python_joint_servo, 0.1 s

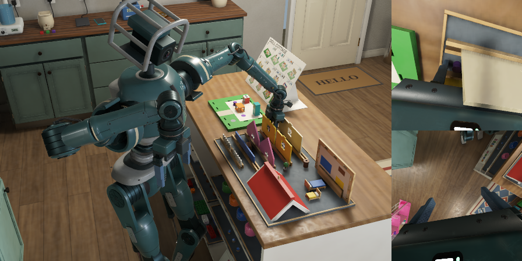R joints 151 62 -123 107 -59 105 -139, 365 -321 459, 0 0 -100, 0 100 0, 110. L joints 61 90 -108 71 -67 54 22, 237 636 25, -9 -10 -99, 78 -63 0, 38. Torso joints 470. Base. Camera 973 -1088 1213, -48 69 -54, 83 56 -2
right.servo_j([2.637, 1.087, -2.139, 1.861, -1.022, 1.833, -2.431])
right.gripper.move(0.110)
left.servo_j([1.073, 1.572, -1.880, 1.233, -1.174, 0.946, 0.383])
left.gripper.move(0.038)
torso.move(0.470)
base.move(0.000, 0.000, 0.000)

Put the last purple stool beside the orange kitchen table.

left.servo_j([1.073, 1.571, -1.880, 1.233, -1.173, 0.946, 0.382])
left.gripper.move(0.000)
